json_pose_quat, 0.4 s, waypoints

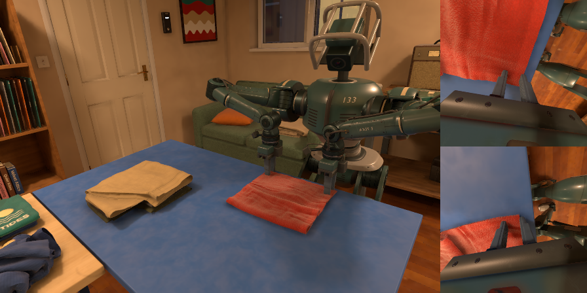R 292 -155 795, 1 0 -100, -100 0 -1, 26. L 291 80 795, 1 0 -100, -100 0 -1, 26. Base. Camera 1146 369 1311, -68 -63 -37, -66 75 -6
{"right": {"position": [0.292, -0.155, 0.795], "rotation": [0.002, -0.707, 0.707, -0.003], "gripper": 0.026}, "left": {"position": [0.291, 0.080, 0.795], "rotation": [0.006, -0.707, 0.708, -0.003], "gripper": 0.026}, "base": [0.000, 0.000, 0.000]}

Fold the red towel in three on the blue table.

{"right": {"position": [0.294, -0.155, 0.790], "rotation": [0.003, -0.707, 0.707, -0.004], "gripper": 0.016}, "left": {"position": [0.293, 0.080, 0.789], "rotation": [0.002, -0.707, 0.707, -0.002], "gripper": 0.016}}
